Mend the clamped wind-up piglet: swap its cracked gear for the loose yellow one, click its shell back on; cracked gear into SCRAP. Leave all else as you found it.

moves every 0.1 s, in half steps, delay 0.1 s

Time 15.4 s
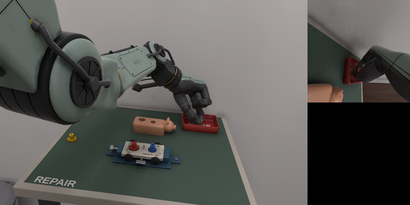C526 R541588407548585476557491581000t520543649i522569650m508554576r486552567e472525314

hold
R500498500i501492497
Rt501504499i501496499
Rt500499500i500501500
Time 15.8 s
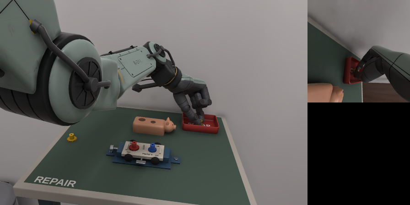C526 R541588407548585476557491582000t520543649i522569650m508554576r486552567e472525313

hold
Rt500499500
R500496500t500499500i500501500
R500482500t500498500i500502500
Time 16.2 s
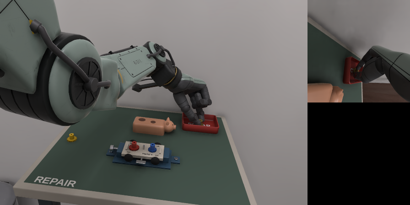C526 R541588407548585476557491582002t520541649i522570651m508554576r486552567e472525313

R494464499t500494500i499506500m500499502r500499502
R475452493499496498500t500495500m500501505r500498506
R454448486498490497500t500497500m500500506
R428460477498484497500m500497507r500499506
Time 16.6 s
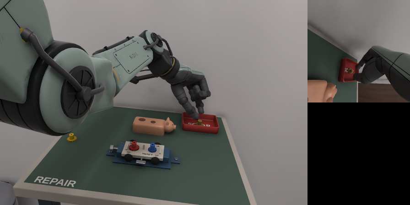C526 R537579406549584477555491583009t519536649i521576651m508554579r486550571e471526311

R409478471498480494500m500497506r500499506
R400492468498478494500m499499506r500499506
R397498467497478495500t500501500m499501504r500499504
R397502467497478495500
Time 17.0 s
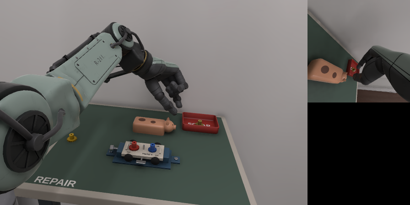C526 R518574400555582484541490591009t519536649i521576651m508552587r486549578e462534297

R397504467498478494500m500501502
R398502466498476494500
R400502468498476497500
R398502469498478497500
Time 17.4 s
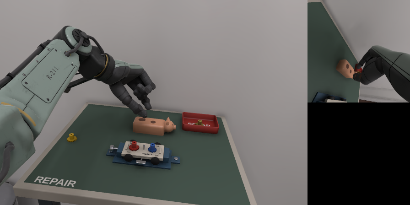C526 R495574393561579494524489597008t520537649i521576651m508553590r486549579e455539282

R397504467497478495500
R398504466497478495500
R400502468499478496500
R400506468499478496500
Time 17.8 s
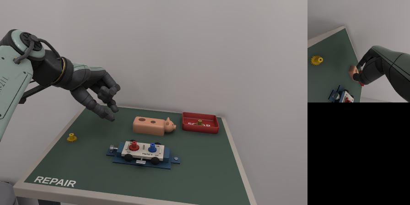C526 R473575386564577503507490599008t520537649i521576651m508553590r486549579e453540271

R401512469497478495500
R413522473498480497500
R428532477499484498500
R455536485499490498500
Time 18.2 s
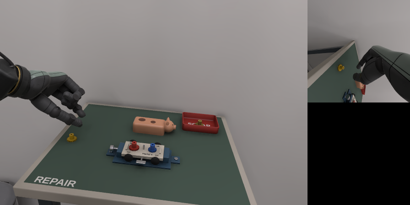C526 R453578380566574513491491599008t520537649i521576651m508553590r486549579e454541264

R479532495
R492520498498498501500
hold
R500500500
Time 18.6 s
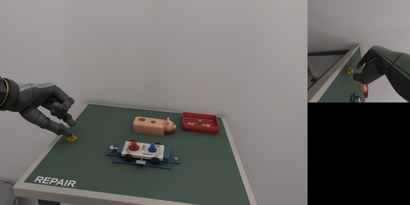C526 R449583379566574515488491599008t520537649i521576651m508553590r486549579e454541262

hold
hold
R501514502t500499500
R501530502t500497500i500502500
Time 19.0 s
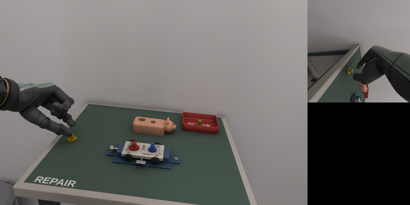C526 R449584379566574515487491599008t520537649i521576651m508553590r486549579e454541262

R500530500
R500524500
R500512500
hold
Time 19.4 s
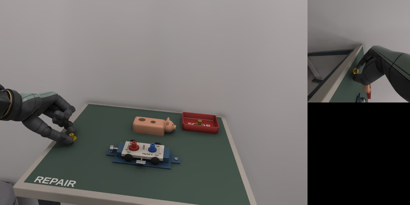C526 R449590379566574515487492599012t519534649i521578651m508553590r486549579e454541263

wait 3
Rt500505500i500495500
Rt500506500i500493500
R502502499t500506500i501493500
Rt500505500i501492500
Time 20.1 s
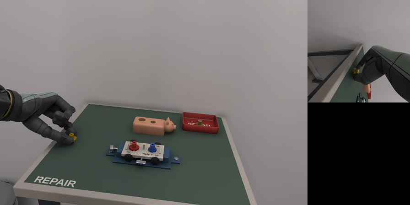C526 R449590379566574515487491599007t519537649i521574651m508553590r486549579e454541263

R500500500t500505500i501493500
Rt500505500
Rt501503499i501495498
Rt501506498i501491497m500500498r500500499
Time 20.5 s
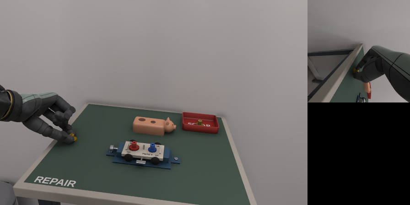C526 R449590379566574515487491599001t519541650i522569652m508553590r486549579e454541263

Rt501508497i501491497m500499496r500500496
Rt501506498i501494498
R500492500m500500496r500500496
R502476499m500500496r500501497
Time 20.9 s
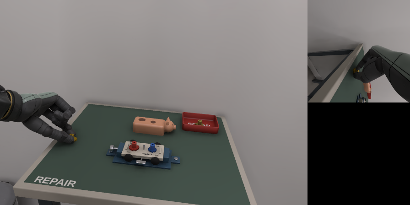C526 R449590379566574515487491599000t519541649i522567651m508552586r486549576e454541263

R510460498
R525446495500502500500
R545446488500506500500
R570458481500510500500m500501499
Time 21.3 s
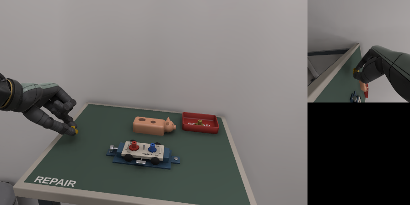C526 R451581378566574515488491599000t520541649i522567651m508552583r486550573e455541261

R584472478500512500500t500507498i501493498m500501498r500500499
R591484476499512498500t500508498i501492498m500501498r500501498
R593494477501512497500i501491498m500500497r500501497
R595500475502512499500t501509498i501490497m500500497r500501497
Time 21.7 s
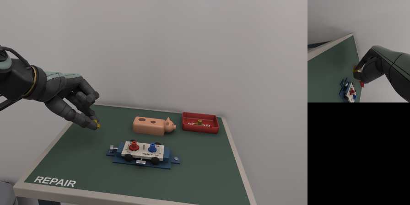C526 R469575374566574509496492600000t519541649i522568651m508553581r486550572e456541255

R592502475501512497500t501510497i502489496m500500497r500501497
R588504476499512498500m500501497
R576508479499510498500
R557514484502508499500r500500499
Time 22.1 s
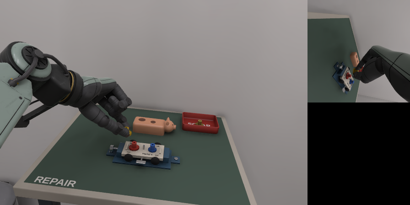C526 R489575368567574503505492600000t519541649i522567651m508554577r486551569e455540250

R536518489
R515520497
R503516501499502498500t501508498i501491498
Rt501506499i501494499m500499501r500500501
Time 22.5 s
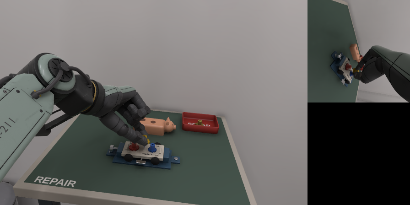C526 R498579365567574501508491599000t519542649i522567651m508554576r486551568e453540249

Rt501505499i501495498m500499502r500499502
R499500498m500499504r500499503
Rr500499503
R500500500m500500503
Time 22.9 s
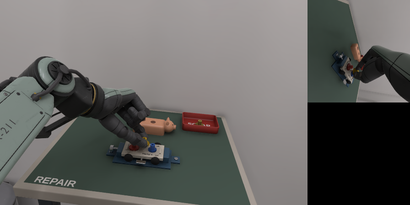C526 R498579365567574500509492599000t519541649i522567651m508553578r486551570e454540249

hold
hold
hold
R500500500501492502500
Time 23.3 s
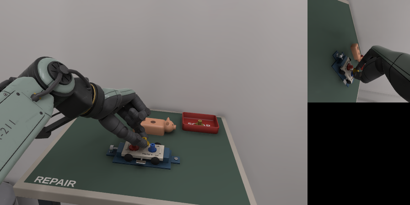C526 R498579365567574500509492599000t519541649i522568651m508553581r486550571e454540249

R500502500499486503500
R501502497499486503500
R500500500502488503500
hold
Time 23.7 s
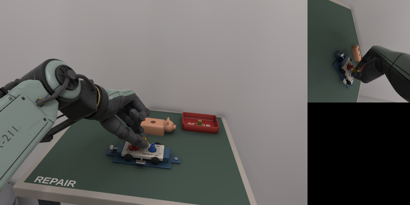C526 R498580365566575506500492600000t519541649i522568651m508553581r486550571e453540247

R500502500500498500500
R500504500
R500506500
hold
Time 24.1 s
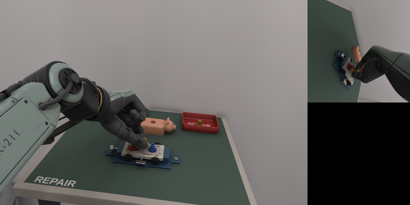C526 R498580366565575508498491600000t519541649i522568651m508553581r486550571e452540246

R500504500
hold
hold
hold
R500504500
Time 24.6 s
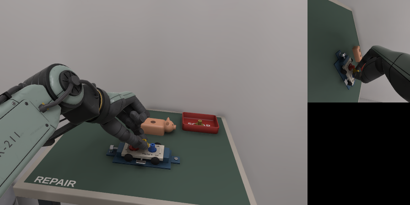C526 R498581366565575508498491600000t519541649i522568651m508553581r486550571e452540246

R500510500
R500512500
R500512500
hold
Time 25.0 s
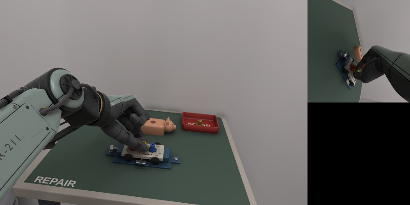C526 R498583366565575508498491600000t519541649i522568651m508553581r486550571e452540246

hold
hold
Rt501504499i500496499r500500501
R500498500t500501500i500499500
Rt500499500i500501500r500500499
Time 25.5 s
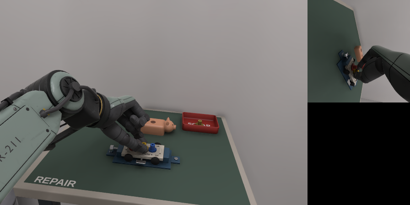C526 R498584366565575508498491600000t519541649i522568651m508553581r486550572e452540246

Rr500500499
Rt500499500i500501500
R500496500t500499500i500501500
R500482500t500497500i500503500
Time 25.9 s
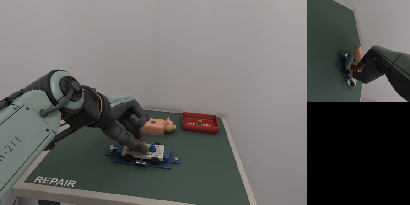C526 R498583366565575508498491600002t519540649i522569651m508553581r486550571e452540246

R500466500t500494500i499507500m500500502r500499503
R500460500t500492499i498510499r500499505
R500466500t500492499i498510499m500500503r500499506
R500480500t500496500m500500503r500499505
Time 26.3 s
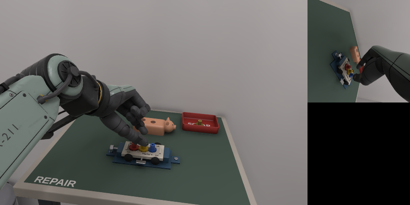C526 R498576366565575508498491600013t519533649i521577650m508553583r486549575e452540246

hold
Rm500500503r500500502
hold
Rm500499503
Rt500496501i500506502m500499507r500500501
Rt500483502i501520503m499504526r500498516
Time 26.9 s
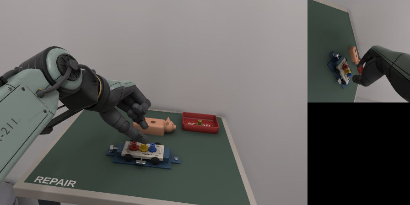C526 R498575366565575508498491600018t519530649i520582650m508553588r486549579e452540246

Rt500468501i504531501m497530550r499509544
Rt501464498i503533497m497556551r497553562
Rt501473496i506523496m499566532r498572547
Rm500539511
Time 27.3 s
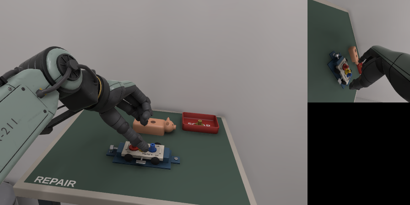C526 R498575366565575508498491600076t519501651i523614652m505579639r485560627e452540246

Rm500521501r500528501
Rm500508500r500514499
Rr500509499
hold
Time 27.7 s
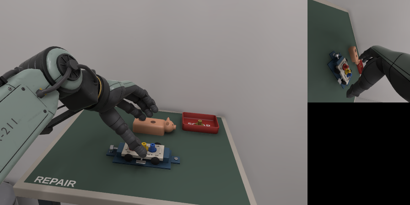C526 R498575366565575508498491600115t520487647i527625649m505623650r484621646e452540246

hold
hold
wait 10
R503496515498502501500t500507501i500495501m500499500r500499500
R503494532t500510501i500492501m500495500r500495500
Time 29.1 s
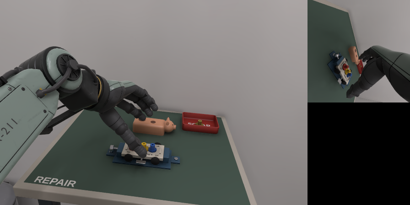C526 R498575366565575507499491600115t520487647i527625649m505625650r484626645e452540246

R503492554498504501500t500512501i500489501m500492500r500492500
R506494569496506501500t500511500i500490500m500490500r500490500
R508498582496508501500t500511500i500490500m500490500r500490500
R507504588498508501500t500511500i500490500m500489500r500489500
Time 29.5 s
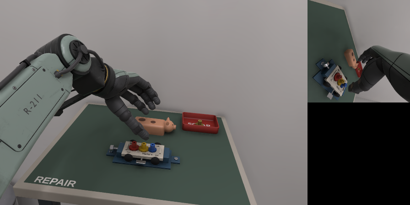C526 R499574379565576503502494600092t520502648i527611650m505616650r484616645e454541259

R506508579498508501500i500489500m500489500r500489500
R504510565498506501500t500507500i500495500m500489500r500489500
R503510547498504501500i500496500m500495500r500495500
R503508529m500495500r500495500
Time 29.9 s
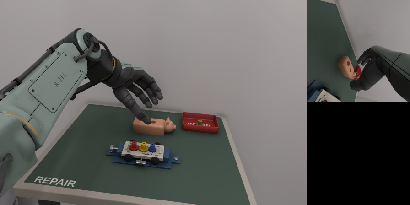C526 R501576395564576497509496600070t520512648i527601650m505602650r484603645e456539279

R500504514t500503500i500497500m500499500
Rt499500500i500499500m500499500r500499500
Rm500499500r500499500
Rt500499500
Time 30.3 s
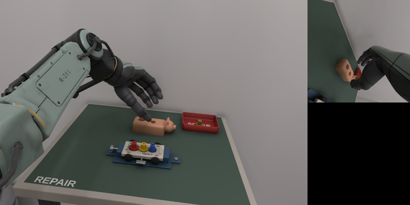C526 R501576397564576497509496600065t519514648i527598650m505600650r484600645e457538283

R502502499
hold
R500500500
hold
R500502500
R502516499500504500500
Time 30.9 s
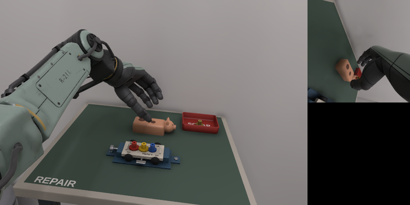C526 R501576397564576497509496600066t520514648i527598650m505599650r484599645e457539283

R503532501500506500500
R501542502500504500500
R500546500
R500540500
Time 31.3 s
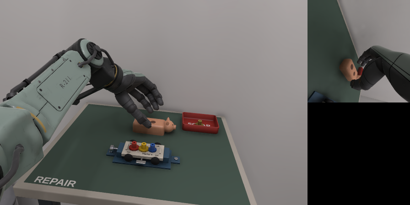C526 R501583397564577495512496599066t520514648i527598650m505599650r484599645e457538284

R500528500500500500500
R500514500
hold
hold
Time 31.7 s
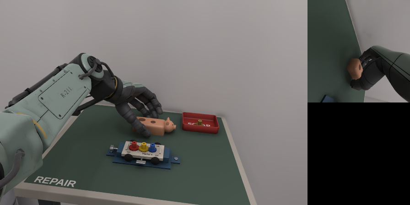C526 R501589397564576495512496599066t520514648i527598650m505599650r484599645e457538284

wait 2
Rt500504500i500497500m500496500r500497500
Rt500507500i500493500m500493500r500493500
Rt500510500i500490500m500490500r500490500
Rt500511500i500489500m500489500r500489500
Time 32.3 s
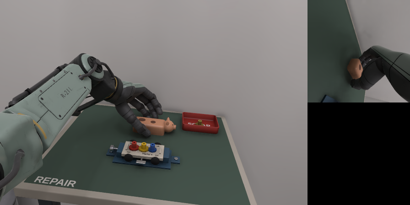C526 R501589397564577495512496599059t520517648i527595650m505595650r484596646e457538284

Rt500510500i500489500m500489500r500489500
Rt500508500i501495500m500495500r500495500
Rt500506499i500496499m500498499r500496500
Rt502525493i500487496m500494497
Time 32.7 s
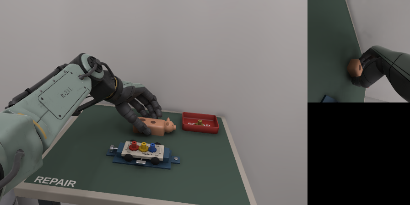C526 R501589397564577495512496599042t519524649i527585650m505586651r484583646e457538284

Rt504541486i499478493m500488495
Rt505544483i500475492m500486495
R500492500t505544483i500471491m501483495r500499500
R500478500r500497500
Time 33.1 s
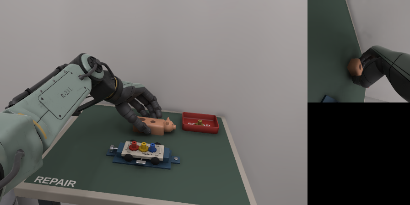C526 R501589397564577495512496599038t520529648i527585650m505586650r484582646e457538284

R500460493t504541484i499472491
R497444482t503538486i499474492m500484495
R497444461t503535488i499476493m500486495
R495454437500498500500t503532490i499478494m500487496
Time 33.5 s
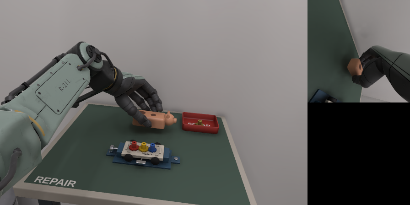C526 R501581396564577495512496599037t520529648i528585650m506586650r484579645e456539282

R493470420500496500500t502530491i499479495
R492488408499496498500t502529491i499480495m500488496
R493502410499496498500t502528492
R493512420t502527492i500481495m500489497
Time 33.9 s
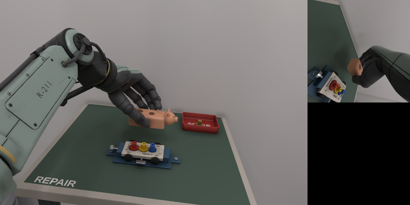C526 R500574379564577497509496600038t520528648i527585650m505586650r484579645e455541265

R495518440498498501500t502526493
R497524468
R498526487t502528492
R499524496499500498500
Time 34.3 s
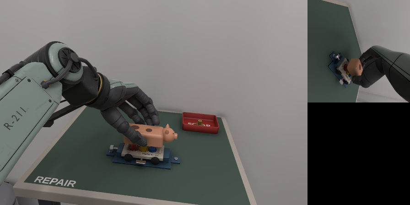C526 R498577366564577499507496600039t520527648i527585650m505586650r484579645e453540251

R499518498t502530491
Rt502531491i499480495m501488497
R500500500m501488496
hold
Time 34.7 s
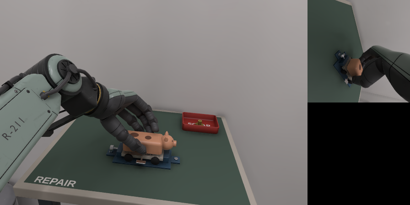C526 R498581365564576498507496600039t520527648i527585650m505586650r484579645e453540250

hold
hold
R501502502
R501504502499502498500
R501504502
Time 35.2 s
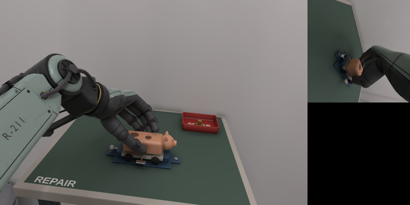C526 R498581366564577498507496600039t520527648i527585650m506586650r484579645e453540251

R500504500
R500504500
R499504498
R500504500
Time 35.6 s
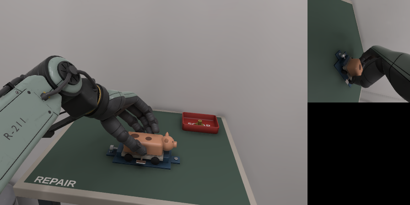C526 R499582366565576497508497600039t520527648i527585650m506586650r484579645e453540251

R500504500
R500502500
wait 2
R500508500
R500516500
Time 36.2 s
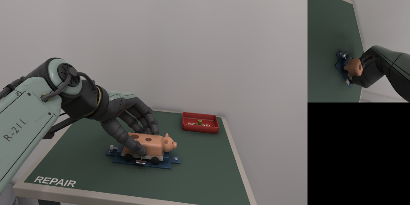C526 R498583366565576497508497600039t520527648i527586650m506586650r484579645e453540251

R502522499
R502530499
R502536499
R502538499t505534490i501479495
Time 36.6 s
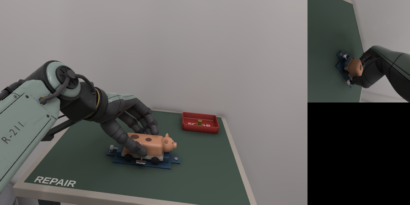C526 R498584366566576498508495600039t517527648i526585650m505586650r484579645e454540251

R503536498t507535489i501478494m500487496r500495499
R504532499t508537488i501477493
R506522498r500494498
R505510497t508539488i501477493m501487496
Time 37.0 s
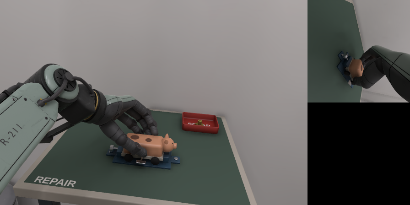C526 R498584366566575498509495600039t514526648i526584650m504585650r484579646e454540251

R505500497t508540487i501476493m501486496
R503492498
R503492498t506539487i500477493
Rt505537488m501487496r501497500
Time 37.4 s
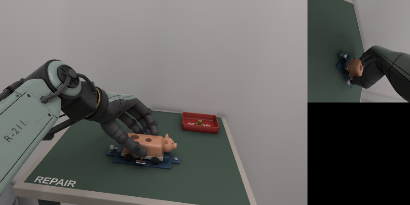C526 R498584366565576497508497600039t517527648i527585650m505586650r484577645e454541251

Rt504535489i499478494r501498500
R502494499t503534490r500499500
Rt502533490i499479494m499488496r500501500
Rt502532491
Rt501524494i500484496m500491497r501500500
R502496499t501508499i500495499m501497499r500499500
Rt501500500i500501500m501500500
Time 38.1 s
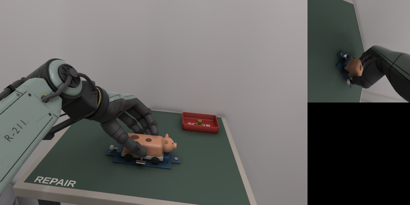C526 R498584366565576497507497600040t518526648i528585650m506586650r484577645e453540251

R502498499t500499500m500501500r499500500
Rr500501500
Rt500499500i499500500m500501500r500502500
Rt500497500i500502500m500502500r500504500
Rt500493500i500506500m500506500r500509500
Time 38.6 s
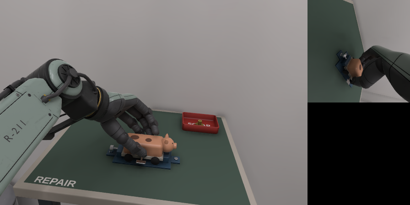C526 R498583366565576497508497600044t519524648i527588650m506588651r484578645e453540251

R500496500t500492500i500509499m499508499r500514500
R500482500t501491500i500510499m499510499r500515500
R498462501t501491500i500510499m499510499r500516500
R498438501t501490500i500510500m500510500r500515500
